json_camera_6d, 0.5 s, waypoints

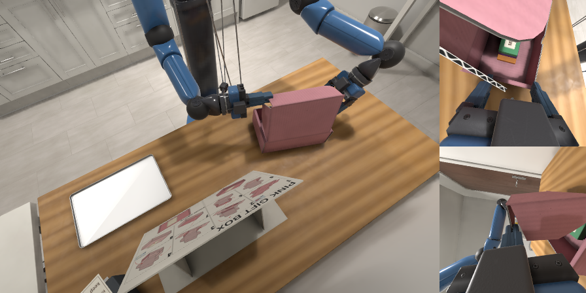R 152 -155 635, 99 -15 -4, 14 73 66, 2. L 382 -150 746, -48 52 70, -25 -85 46, 81. Base. Camera 692, -6 -48 -87
{"right": {"position": [0.152, -0.155, 0.635], "rotation": [0.070, 0.662, -0.746, 0.136, 0.735, 0.665], "gripper": 0.002}, "left": {"position": [0.382, -0.150, 0.746], "rotation": [-0.839, -0.047, -0.543, -0.251, -0.851, 0.462], "gripper": 0.081}, "base": [0.000, 0.000, 0.000]}

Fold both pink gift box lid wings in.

{"right": {"position": [0.152, -0.164, 0.607], "rotation": [-0.054, 0.967, -0.248, 0.026, 0.250, 0.968], "gripper": 0.000}, "left": {"position": [0.381, -0.144, 0.757], "rotation": [-0.846, -0.054, -0.530, -0.253, -0.835, 0.488], "gripper": 0.080}, "base": [0.000, 0.000, 0.000]}
